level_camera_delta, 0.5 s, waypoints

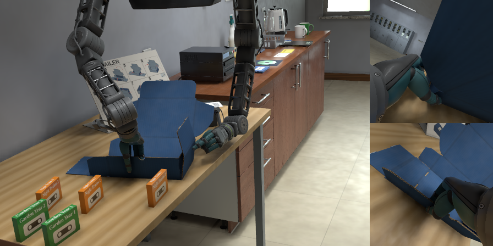R -216 610 1436, -3 99 -16, 15 16 98, 0, tips 16 34 122, 20 46 124, 4 46 122, -11 45 120. L -14 593 1535, -89 33 -32, -20 34 92, 53, tips 14 0 124, 15 -91 125, 6 -43 74, -10 -40 66. Base. Camera 644, -2 31 95, 100 7 0

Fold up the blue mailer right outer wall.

R501506503500500500500t503531485i498479489m501494496r500500500 L494486475504505511486t502495501i500499499m500500500r500500501 B500500500
